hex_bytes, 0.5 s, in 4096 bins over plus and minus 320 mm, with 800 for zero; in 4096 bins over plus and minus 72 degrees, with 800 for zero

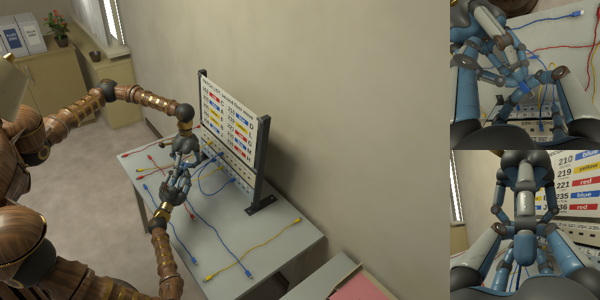R -177 1024 1038, 33 -31 89, 75 66 -4, 2, tips 0 -10 176, 12 0 177, 0 12 177, -12 0 177. L -168 1021 1061, -4 99 -12, -94 0 35, 13, tips 0 16 162, 116 0 177, -1 -17 162, -116 0 177. Base. Camera 2049, 1 65 76, 100 -2 0

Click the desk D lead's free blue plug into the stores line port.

8048007FD800800800FFF8007E780D82080081380082081A7E18008157CC8956988017EF7C7E4580081480586E8007C58017EC8057918007C6800800800
